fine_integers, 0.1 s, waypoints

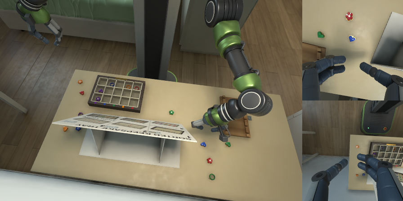R 322 -379 254, 0 0 -100, -13 99 0, 22, tips 0 -20 146, 12 19 146, -12 19 146. L 546 273 89, -1 0 -100, 15 -99 0, 30, tips 0 24 129, 12 -23 131, -12 -23 131. Base. Camera 797 56 730, -48 -3 -88, -11 99 3
32249,-37916,25399,-2107,31341,16,2208,0,-2012,14571,1151,1907,14642,-1152,1906,14645,54607,27283,8907,-31314,-2402,156,2954,0,2379,12935,1152,-2275,13106,-1152,-2296,13067,0,0,0

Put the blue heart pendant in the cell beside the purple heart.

32337,-37937,25369,-1895,31357,23,2218,0,-1958,14574,1152,1917,14637,-1151,1916,14640,57472,28621,6907,-27886,-14452,40,2906,0,2367,12919,1152,-2255,13098,-1152,-2304,13059,7,-4,-1
